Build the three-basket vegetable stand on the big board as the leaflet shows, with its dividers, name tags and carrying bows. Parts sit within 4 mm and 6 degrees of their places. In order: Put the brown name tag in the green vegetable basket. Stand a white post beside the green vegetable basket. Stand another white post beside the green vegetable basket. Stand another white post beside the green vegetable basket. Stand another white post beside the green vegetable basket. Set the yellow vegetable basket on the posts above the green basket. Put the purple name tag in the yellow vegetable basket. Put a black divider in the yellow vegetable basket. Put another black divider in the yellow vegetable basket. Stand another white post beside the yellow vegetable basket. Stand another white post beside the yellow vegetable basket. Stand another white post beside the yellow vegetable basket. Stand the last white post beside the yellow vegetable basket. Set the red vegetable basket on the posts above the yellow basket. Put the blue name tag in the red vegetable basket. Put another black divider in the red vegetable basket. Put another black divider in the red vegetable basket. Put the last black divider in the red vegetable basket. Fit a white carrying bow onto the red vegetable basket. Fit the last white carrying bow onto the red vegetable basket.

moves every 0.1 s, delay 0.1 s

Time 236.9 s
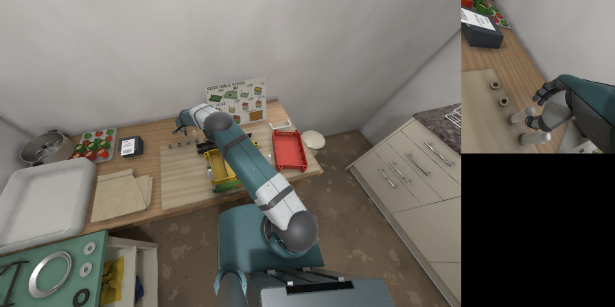C558 R428692410500600500440500580031t515525624i524570625m506571625e492591330 E496558

R501523500t500500501i500500501m501500500
R501519500t500506499i500497500m500497500
R500512500t500499500i500501500m500500501
R500504500t500497500i500499500m500499501
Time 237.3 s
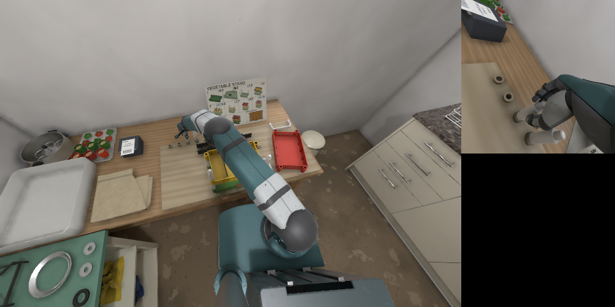C558 R428700410500600500440500580026t515528624i524569625m506569625e491597331 E496558

Rt500496501
hold
Rt500504500i500495500m500495500
Rt500505500i500495500m500494500
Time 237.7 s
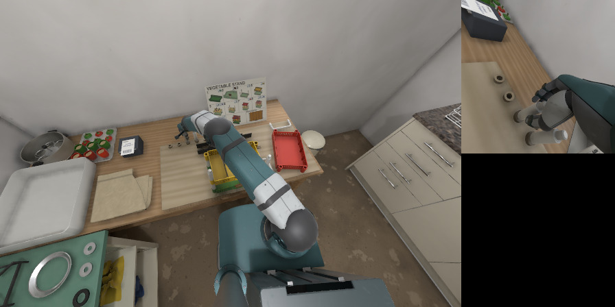C558 R428700410500600500440500580028t515525624i524568626m506568626e491597331 E496558

Rt500505500i500494500m500494500
Rt500504500i500494500m500494500
Rt500504500i500494500m500494500
Rt500499500i500498500m500494500
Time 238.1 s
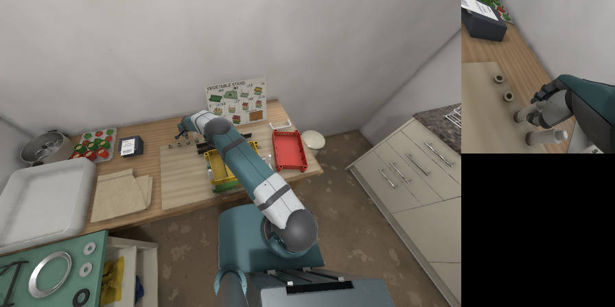C558 R428700410500600500440500580017t515529625i524562626m506562626e491597331 E496558

Rt500504499i500498499m500498499
Rt501511497i499496498m500497498
R500499500t501513496
R500492500t501511497m500496498
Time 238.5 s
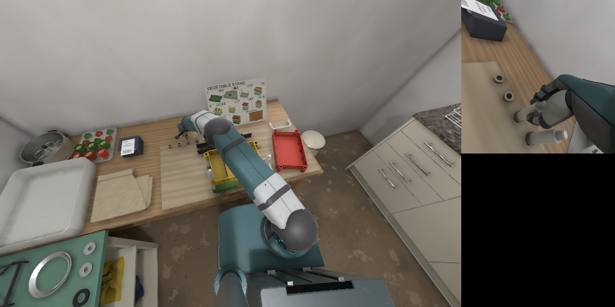C558 R428700410500600500440500580015t515530624i524561625m507560626e491597331 E496558

R501484499t501511497i499494498m499495497
R503476496m499494497
R506471492
R513466484
